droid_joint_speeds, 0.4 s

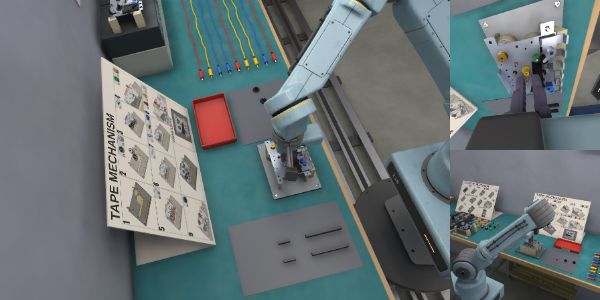R joints -115 -50 -103 117 -77 75 107, 480 -110 69, 0 0 -100, -100 -1 0, 11. Torso joints 380. Camera 622 276 791, 0 -52 -85, -97 19 -12

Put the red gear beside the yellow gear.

[0.01, 0.02, 0.02, -0.02, 0.03, 0.03, -0.07, 0.86, 0.000]
